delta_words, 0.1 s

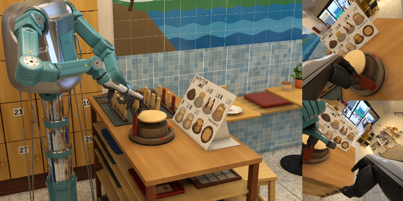R -147 602 1622, 0 100 0, 100 0 2, 34, tips 15 13 124, 16 80 125, 6 44 75. L -87 714 1841, -6 100 1, -88 -5 -47, 6, tips 16 -37 125, 21 -58 125, 5 -57 126. Base. Camera 864, 0 33 94, 100 1 0

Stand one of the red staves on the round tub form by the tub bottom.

R right 0 close 1t500500500i500500500m500500500 L right 6 down 5 away 3 tipaway 1 close 6t501486495i500509497m500506498 B500500500
